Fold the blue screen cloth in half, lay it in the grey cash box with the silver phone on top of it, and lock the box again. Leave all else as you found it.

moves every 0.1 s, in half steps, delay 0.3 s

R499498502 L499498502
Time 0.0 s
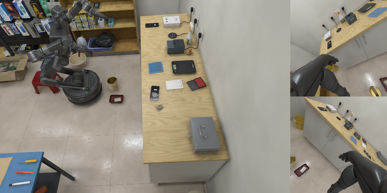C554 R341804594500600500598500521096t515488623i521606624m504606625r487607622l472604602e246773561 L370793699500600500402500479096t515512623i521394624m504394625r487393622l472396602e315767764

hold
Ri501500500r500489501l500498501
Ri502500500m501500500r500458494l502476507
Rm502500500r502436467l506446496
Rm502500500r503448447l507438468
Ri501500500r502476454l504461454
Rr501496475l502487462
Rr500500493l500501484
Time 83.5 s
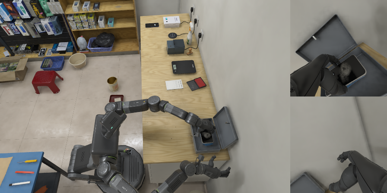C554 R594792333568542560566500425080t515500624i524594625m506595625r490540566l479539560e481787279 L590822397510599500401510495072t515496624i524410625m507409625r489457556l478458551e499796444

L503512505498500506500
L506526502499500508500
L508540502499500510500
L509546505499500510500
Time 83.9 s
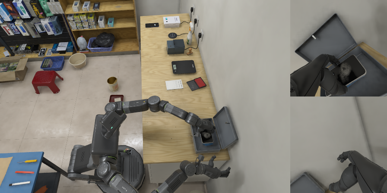C554 R594792333568542560566500425080t515500624i524594625m506595625r490540566l479539560e481787279 L590824398508600500400508495072t515496624i524410625m507409625r489457556l478458551e500797444

L507542504499500508500
L503532503500500506500
L499524504
L497516503e499504497
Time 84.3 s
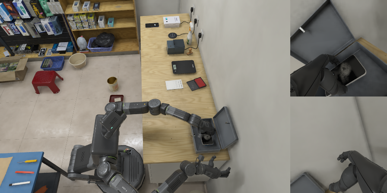C554 R594792333568542560566500425080t515500624i524594625m506595625r490540566l479539560e481787279 L592833398501600500400501495072t515496624i524410625m507409625r489457556l478458551e500800438

L495512503t502481499i499512500m500505499
Lt501493500i500505500m500502500
Lt500501500i500499500m500499500
L497500503i500499500
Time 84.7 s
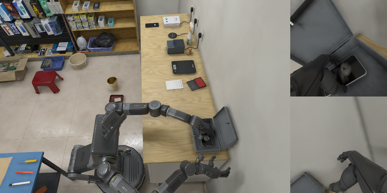C554 R594792333568542560566500425080t515500624i524594625m506595625r490540566l479539560e481787279 L592837398500600500400500495072t515496624i524410625m507409625r489457556l478458551e500801437

Lt500502500i500498500m500498500
Lt500502500i500498500m500498500
Lt500505500i500495500m500495500r500500501l500500501
Lt500507500i500493500m500493500r500501502l500501503
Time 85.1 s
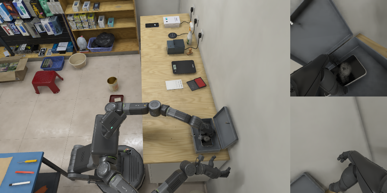C554 R594792333568542560566500425080t515500624i524594625m506595625r490540566l479539560e481787279 L592838398500600500400500495076t515499624i524408625m507407625r489457556l478458551e500801438

Lm500495500r500502506l501503504
Lt500502500m500496500r500501504l500501504
Lm499497500l501501502
Lr501502503l501500502
Lr501502504l501500502
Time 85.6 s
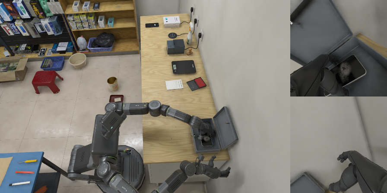C554 R594792333568542560566500425080t515500624i524594625m506595625r490540566l479539560e481787279 L592838398500600500400500495090t515506624i524401625m507402625r490459560l478460554e500801438

hold
Lm500498500r500500502l500500502
hold
R498498506 L497490503r499499501l500500502
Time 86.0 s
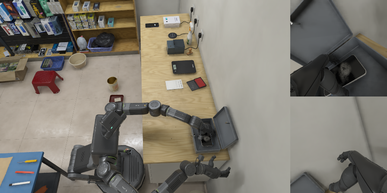C554 R594792333568542560566500425080t515500624i524594625m506595625r490540566l479539560e481787279 L592838398500600500400500495090t515505624i524400625m506401625r491461564l479461557e500801438

R500498513 L497482503
R503500524 L496466501m500499499
R507502538 L494452500499500496500m500499499
R509504549 L485436501499500489500e498464525
R511504556500502500500 L475430505499498483500t500497500i500504500m500502500
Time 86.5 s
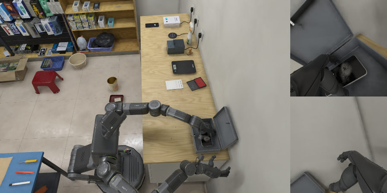C554 R595792335568542560566500425080t515500624i524594625m506595625r490540566l479539560e483787281 L592836398500600500400500495090t515505624i524400625m506400626r490460566l478461559e500799437

R511504558 L474426515493494477500t500495500i500505500m500506500
R510506560 L479430527483488474500
R511506556 L491442548468478475500t500496501i500503501m500503501
R515504553 L505454564455470475500t500499500i500501500m500502500
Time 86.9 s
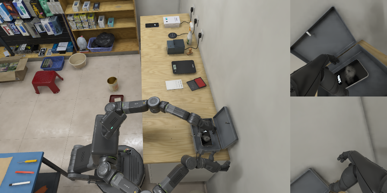C554 R597793345569542559565500424080t515500624i524594625m506595625r490540566l479539560e488787288 L590823398509600499401509494087t515504624i524403625m506400625r490460566l478460559e499792448

R518502543 L515464578448464479500m500501500
R520500536 L518466581443464480500t500501500
R521498526 L518466581442464477500t500501500i500499500
R521498521 L519468579442462477500
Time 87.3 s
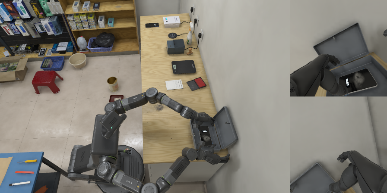C554 R601795356569542559565500424080t515500624i524594625m506595625r490540566l479539560e493787297 L590811408530593479407523472079t515500625i524407625m506405625r490460566l478460559e495793466

R523496520 L520468576442462477500
R523496520 L520472567446464479500
R524496518 L528474549453470483500
R524498518 L538474525461476485500
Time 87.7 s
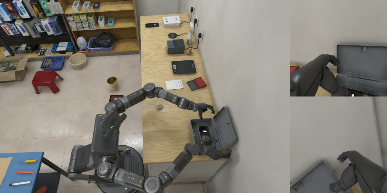C554 R606795362569542559565500424080t515500624i524594625m506595625r490540566l479539560e496788304 L595804424552572455423518439080t515501625i524406625m506406625r490460566l478460559e491799480

R524498516 L547478498472482489500
R520498515 L549482484482488492500
R515498511 L540486479489492494500
R508498507 L524490485492494498500
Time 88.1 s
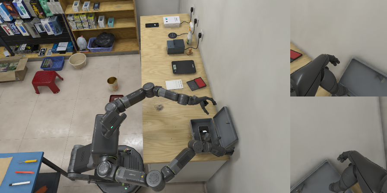C554 R611795366569543559565500424080t515500624i524594625m506595625r490540566l479539560e498788313 L603798433570548448438504422080t515501625i524405625m506406625r490460566l478460559e492803478

R501496503 L509492492
R497496501 L501494498
hold
hold
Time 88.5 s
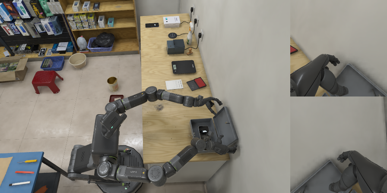C554 R615796368569542559565500424080t515500624i524594625m506595625r490540566l479539560e499789317 L611796430574542448443499418080t515501625i524405625m506406625r490460566l478460559e495802470

hold
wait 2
L497496497
hold
L499496497
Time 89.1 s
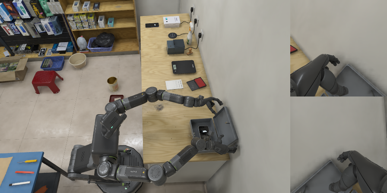C554 R615795369569542559565500424080t515500624i524594625m506595625r490540566l479539560e500789317 L612795430574542448443499418080t515501625i524405625m506406625r490460566l478460559e495802470

hold
hold
R496496507 L497498491501500498500
R495496517 L495496482
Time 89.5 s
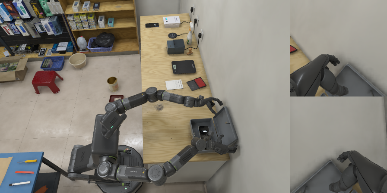C554 R615795369569542559565500424080t515500624i524594625m506595625r490540566l479539560e499789317 L612795429574542448443499418080t515501625i524405625m506406625r490460566l478460559e496801469

R495496522 L495498475503500499500
R496498520 L497496478
R496498520 L498498479
R496498518 L499496483
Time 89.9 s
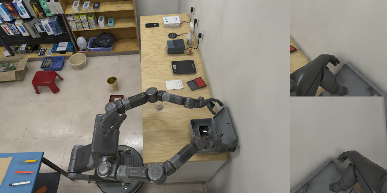C554 R615795371569542559565500424080t515500624i524594625m506595625r490540566l479539560e500789319 L612795426575542448443501418080t515501625i524405625m506406625r490460566l478460559e496801468

R496498513 L499498485
R496498513 L498498487
R496498511500500500500
R493498508i500496501 L496496492i500504501
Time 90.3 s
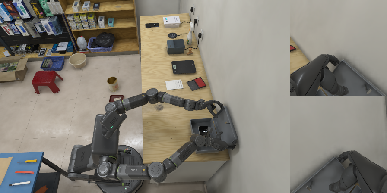C554 R614795374569542559565500424081t515500624i524596625m506595625r490540566l479539560e500789322 L612795423575542449443501418081t515501625i524404625m506406625r490460566l478460559e497801465

R481494507 L482492492499502502500i500505501
R465488504501498503500i500494502m500499500 L464488493499502504500i500506501
R449484503500498506500i500492502 L448484492499502504500i500507501
R436486503500498506500i500491502m500498500 L437486493500502506500i500508501
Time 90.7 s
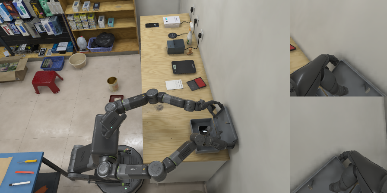C554 R613795375570542558564500423083t515500624i524599624m506596625r490540566l479539560e500788322 L611795422575543449443500418082t515501625i523401625m506405625r490460566l478460559e497801465

R426492502499498508500i500491501e482478452 L429490492499502508500i500509501
R422498502499496508500i500490501m500499500e480476452 L423498490499502508500
R417506503499496510500i500490501 L417506490499502508500i501509502
R415516504499496510500 L415516490499502508500i501510502
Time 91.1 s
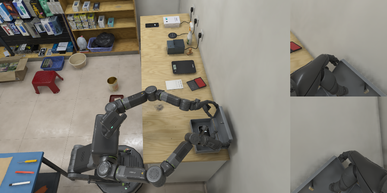C554 R602793374568545558564503423081t515500624i524598625m506594625r490540566l479539560e497784312 L599793422573545449444498417082t515501625i523403625m506405625r490460566l478460559e494800473

R417526505499496510500i501490501 L417526490499502510500
R419536504499496510500 L421536490501504511500i501510501
R425544503501498511500i501489501 L428546490501504511500i501510501
R434552504501498511500 L434552489499504510500i501511501
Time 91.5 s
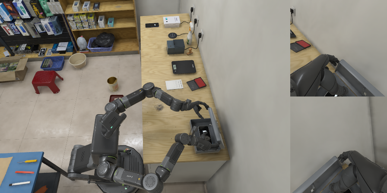C554 R585797374565550558563507423081t515500624i523597625m506594625r490540566l479539560e493781302 L583797421571549449445494417081t515501625i523404625m506405625r490460566l478460559e490801482

R444556505499496508500i500489501 L445556489499504510500
R452558506499496508500i500489501 L453558489501504509500
R462556507499496508500i500488501 L461558490501504509500i500511501
R470552507499496508500 L470554490499504508500i500512501
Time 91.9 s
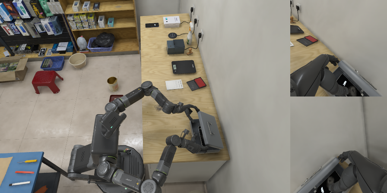C554 R572807373561554557563511423080t515500624i524596625m506594625r490540566l479539560e491783296 L570807421567554449445489417081t515501625i524404625m506405625r490460566l478460559e486805488

R479540508i501488501 L480540491
R485526508499496502500i501487501 L488524492499504502500
R489514507499496502500 L490514491499504502500i501513501
R491508508 L492510491
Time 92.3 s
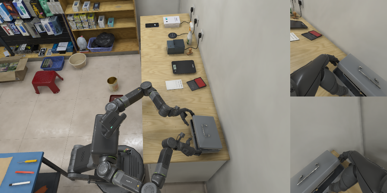C554 R567819373559557557562514423080t515500624i523596625m506594625r490540566l479539560e491787293 L564819420564557449446487417081t515501625i524404625m506405625r490460566l478460559e485810490

R493506508i501486501 L494506492
R493504508e500498500 L494504492i500514501
R493502508 L495502490
R493500508i500486501 L495502490
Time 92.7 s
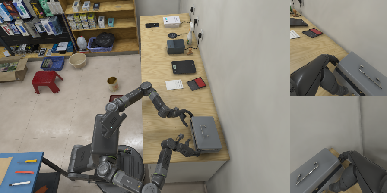C554 R566822372558558557562514423080t515500624i524596625m506594625r490540566l479539560e491789293 L563822420563558449446486417081t515501625i524404625m506405625r490460566l478460559e484811491

R493500508502496501500 L495502490499504502500i500514501
R493502508i500485502 L494502492
R493502508500496500500 L495502490i500515501
R495502509 L495502490
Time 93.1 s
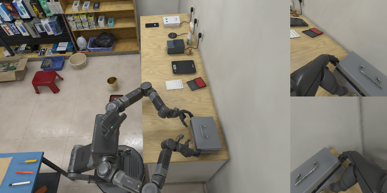C554 R565823372558558557562515423080t515500624i524595625m506594625r490540566l479539560e491788293 L563823420563558449446486417081t515501625i524404625m506405625r490460566l478460559e484812491

R495502509 L495502490
R495502509i499485501 L495502490
R495502509 L495502490i499516501
R494502511499496502500 L495502490500504500500
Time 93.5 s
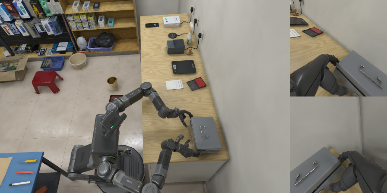C554 R565824372558559557561515423080t515500624i524595626m506594625r490540566l479539560e491789293 L563824420563559449446485417081t515501625i524405625m506405625r490460566l478460559e484812491

R493502510i500485500 L495502490
L495502490
hold
R495498509 Li501517501
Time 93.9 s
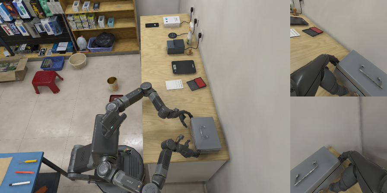C554 R565825372557559557561515422080t515500624i523595626m506594625r490540566l479539560e491789293 L563825420563559449446485417081t515501625i523405625m506405625r490460566l478460559e484813491

hold
hold
R495496496503492499500 L495496503499506502500
R495496484503490499500i501485501 L495496515
R493496481 L495496515
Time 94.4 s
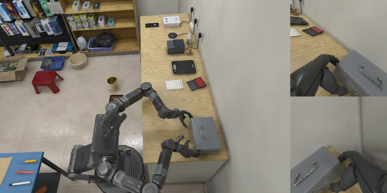C554 R565825372557560557561515422079t515500624i523594625m506594625r490540566l479539560e491789293 L563825420563559449446485417080t515501625i524405625m506405625r490460566l478460559e484813491

R490496484t500502500i500494500m500497500 L493496515500504500500
R476496484501502498500t500508500i500504500m500492500 L488496524i499504500
R457492484501506498500t500512500i500507500m500488500 L482492536i499499500
R430488496499512497500t500511500m500488500 L469484551i500490500
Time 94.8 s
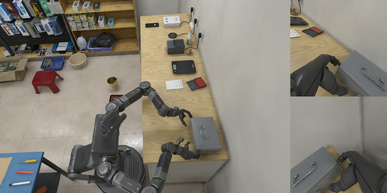C554 R564825369555559559564516425073t515500624i524583626m506594625r490540566l479539560e489790289 L562825424561559447444484418074t515501625i524418626m506405625r490460566l478460559e482813494

R416488513499518496500t500511500i500503499m500488500e505478518 L456476559i500487499
R425492537498524493500t500511500i499503499m500488500e525472554 L445470566
R451498556499530491500t500510500m500488500 L443468568i500494499
R480508576497534491500t500510500m500493500 L443470568
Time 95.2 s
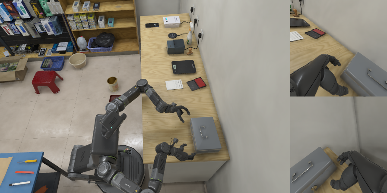C554 R552824368561557555558514420057t515512625i524589626m506579625r490540566l479539560e488788288 L556822433560559447444484419077t515501625i524412626m506405625r490460566l478460559e474812503

R499512588497536491500t500509500m500495500e547488654 L443470566
R507512588499536491500t500501499i500496500m500498499e531486659 L444470562
R506508580499534489500t501511497i500488501m500492498r500500498l500501498e513484645 L448468557
R502508559499526491500t500502500i500494500m500498500r500499500l500501500e500484613 L459476542
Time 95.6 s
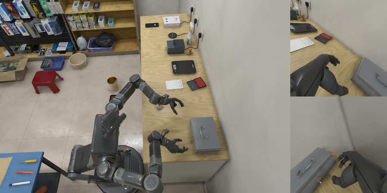C554 R547825382575554538539510408040t515525625i523592625m506568625r490540566l479539560e497784312 L544816448560559447444484419080t515501625i524406625m506405625r490460566l478460559e458810514

R500502538499518496500t499501501i500492500r500500501l500500501e493482582 L473482525
R500500515t499498501i500491500r500500501l500500501e493490542 L487492508
R499498502500502500500i500488500e497496516 L496494501
Ri500488500
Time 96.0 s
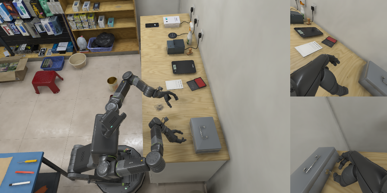C554 R548827395584549521520507402030t516529624i523583625m506564625r490540566l479540559e498781337 L536812458560559447444484419080t515501625i524406625m506405625r490460566l478460559e447808519

Rt500504499i500499499m500498499
R498498499t501517495i500495498m500492497r500500498l500500498
Rt500499500i500496500m500501500r499500500l500499500
Ri500498501m500503501r500500501
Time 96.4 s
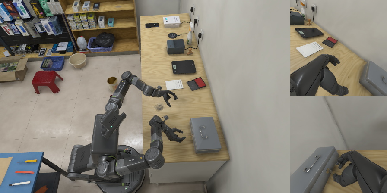C554 R548827395585549520519507402024t515529624i523570625m506565625r490540566l479539560e497780338 L535812458560559447444484419080t515501625i524406625m506405625r490460566l478460559e446808519

Ri500499501m500505502r500500501
R503500497503502499500t500501500m500499500l501500500
R509504497506504500500t501513497i500495499m500493498r500500497l501501498
R520510498514508502500t500500501i500499500m500499500r500501500l500501500
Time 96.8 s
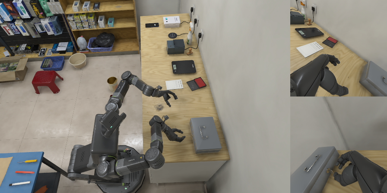C554 R548827396585549520519507402022t515530624i523568625m506565625r490540566l478539560e497780339 L535812458560559447444484419080t515501625i524406625m506405625r490460566l478460559e446808519

R530514497520512502500t500495501i500498500m500502500r500500501
R537516497521512500500m500505501l500500501
R534518498518510502500
R530514499512506502500
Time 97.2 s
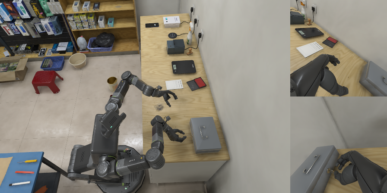C554 R553829395585549520514516402017t515533624i523566625m506563625r490540566l478539559e498783338 L535812458560559447444484419080t515501625i524406625m506405625r490460566l478460559e446808519

R523512501e506524506
R516508501503500499500e507526504
R510506501e506522502
R504500499e503512503
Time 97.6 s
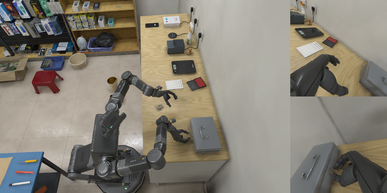C554 R560832396586548520509524403022t515528624i523565625m506566625r490540567l479539559e500788339 L535812458560559447444484419080t515501625i524406625m506405625r490460566l478460559e446808519

R501500498500500500500e503510505
hold
hold
Rt500505500i500496500m500496500
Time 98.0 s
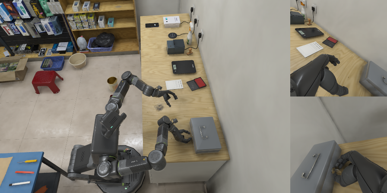C554 R562834396586547520508525404022t515528624i523565625m506566625r490540567l479539559e501791339 L535812458560559447444484419080t515501625i524406625m506405625r490460566l478460559e446808519

hold
Ri500496500m500496500
Rt500504500i500496500m500496500
Rt500503500i500496500m500496500
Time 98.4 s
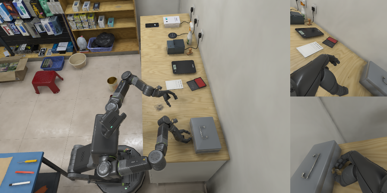C554 R562834396586547520508525404016t515532624i523562625m506563625r490540567l479539559e501792339 L535812458560559447444484419080t515501625i524406625m506405625r490460566l478460559e446808519

Rt500503500i500496500m500496500
Rt500504500i500495500m500496500
Ri500495500m500496500
Rt500504500i500495500m500495500
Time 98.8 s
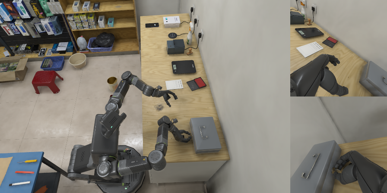C554 R562834396586547520508525404008t515535624i523558625m506558625r490540567l479539559e501792339 L535812458560559447444484419080t515501625i524406625m506405625r490460566l478460559e446808519

Rt500504500i500499500m501500500
Rt500504500i500501500m500501500
R498496499t500505498i499496498m500496498r500500499
Rt501516493i498489496m499489495r500500497l500500498
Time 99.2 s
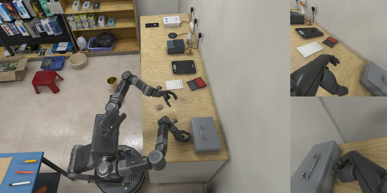C554 R562834396586547520508525404000t515539624i524554626m506555626r490540567l479539559e501792339 L535812458560559447444484419080t515501625i524406625m506405625r490460566l478460559e446808519

Rt503526487i496482493m499483492
Rt504529484i496482492m498483491r500500497l501500497
R496498499506504502500t505529484r500500497
R496500499518508504500t506530484r500500497l501501498
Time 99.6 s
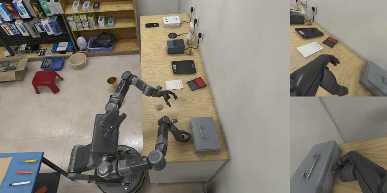C554 R562834396586547520508525404000t515541624i524552625m506554625r490540564l478539558e501791339 L535812458560559447444484419080t515501625i524406625m506405625r490460566l478460559e446808519

R497498497530512505500r500500497l501501498
R497498495539516508500r500500497l500500498
R497500495547520511500l500500498
R496502494553524513500i501485493r500501497l500500498
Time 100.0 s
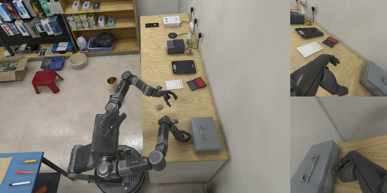C554 R562834396586547520503536407000t514541624i519552625m508553625r490540561l479540555e501793337 L535812458560559447444484419080t515501625i524406625m506405625r490460566l478460559e446808519

R497502495558526514500
R497502495562526518500l500501498
R497504495562524522500
R497504495563520526500r499501499
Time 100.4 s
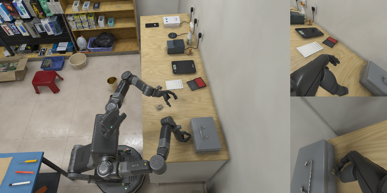C554 R562834395585547523484566427000t513540624i518551624m508554625r490541558l479540553e502797331 L535812458560559447444484419080t515501625i524406625m506405625r490460566l478460559e446808519

R497504495565518527500
R499506496565518527500
R499506497562518522500t508531484m497483490r500501499l500501499
R496506499559518519500
